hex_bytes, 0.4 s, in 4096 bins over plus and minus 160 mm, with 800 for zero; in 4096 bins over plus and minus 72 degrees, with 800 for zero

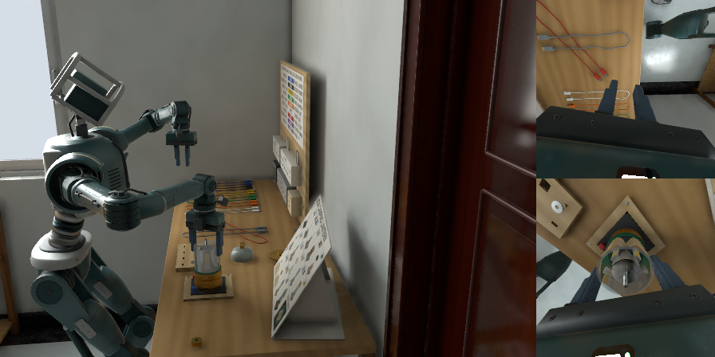R -196 672 1502, 0 100 0, 92 0 -40, 79. L -335 524 1988, 0 100 0, -99 0 14, 27. Base. Camera 805, 0 29 96, 100 1 0

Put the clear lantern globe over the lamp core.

8008018067FF803800311800800800800800800C1F800800800
